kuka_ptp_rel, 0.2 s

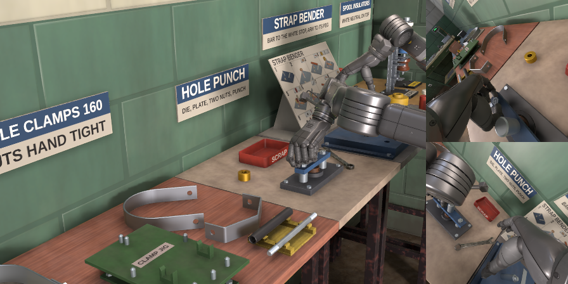R joints 115 58 -71 120 -98 97 -120, 453 -225 205, 0 0 -100, 100 0 0, 96, tips 15 -12 123, 21 106 124, 4 106 125, -13 107 122, -28 104 102. L joints 112 1 -101 76 77 -107 128, 551 8 58, 0 0 -100, -54 -84 0, 6, tips 16 -31 107, 18 -61 108, 7 -43 67, -10 -40 59, -21 -40 53. Torso joints 192. Base. Camera 246 1334 606, 37 -87 -33, -92 -38 -4

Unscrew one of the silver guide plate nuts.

R: PTP_REL {A1 0.02, A2 0.03, A3 0.02, A4 0.05, A5 0.02, A6 0.02, A7 0.02}
L: PTP_REL {A1 0.01, A2 0.01, A3 0.02, A4 0.06, A5 0.01, A6 -0.03, A7 0.05}
L: GRIP(12.4)
L: SET_thumb({thumb_x -0.3, thumb_y 3.9, thumb_z 0.0})
L: SET_index({index_x -0.8, index_y -4.8, index_z 0.6})
L: SET_middle({middle_x 0.0, middle_y 0.0, middle_z 1.5})
L: SET_ring({ring_x 0.1, ring_y 0.0, ring_z 1.0})
